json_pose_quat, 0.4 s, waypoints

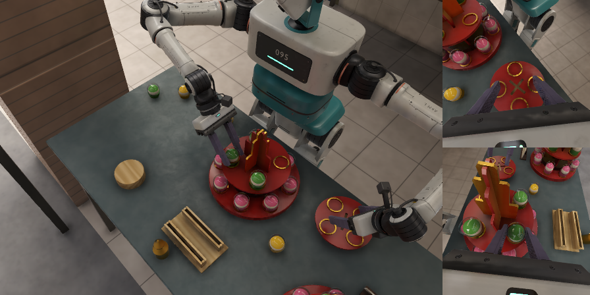R 418 50 920, 4 58 -82, 100 -5 1, 48. L 311 417 864, -25 -47 -85, -88 47 0, 90. Base. Camera 914 458 1832, -44 -40 -80, -68 73 0
{"right": {"position": [0.418, 0.050, 0.920], "rotation": [0.206, -0.691, -0.656, -0.222], "gripper": 0.048}, "left": {"position": [0.311, 0.417, 0.864], "rotation": [0.236, 0.495, -0.824, 0.142], "gripper": 0.090}, "base": [0.000, 0.000, 0.000]}

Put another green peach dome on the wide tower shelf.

{"right": {"position": [0.419, 0.050, 0.913], "gripper": 0.064}, "left": {"rotation": [0.237, 0.496, -0.823, 0.142]}}
